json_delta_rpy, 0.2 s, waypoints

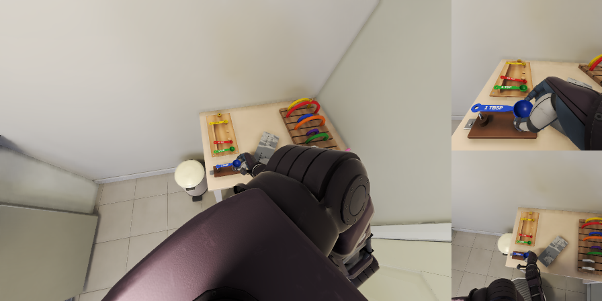R 275 -262 68, 45 37 -81, 64 -77 0, 21, tips 13 15 104, 12 61 105, 5 37 55, -8 35 50, -17 33 47. Base. Head -40 62. Camera 98 -44 703, 36 -31 -88, -65 -76 0

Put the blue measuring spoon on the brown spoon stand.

{"arm": {"position": {"x": 2.2, "y": -0.7, "z": -11.8}, "rotation": {"roll": -0.2, "pitch": -1.8, "yaw": 1.0}, "grip": 0.08, "thumb": {"thumb_x": 0.2, "thumb_y": 6.3, "thumb_z": -0.7}, "index": {"index_x": 1.1, "index_y": -6.0, "index_z": -0.7}, "middle": {"middle_x": 0.0, "middle_y": 0.0, "middle_z": -0.1}, "ring": {"ring_x": -0.1, "ring_y": 0.1, "ring_z": -0.5}, "little": {"little_x": 0.5, "little_y": 0.0, "little_z": 0.4}}, "base": {"forward": -0.1, "left": 0.0, "turn_left": 0.0}}
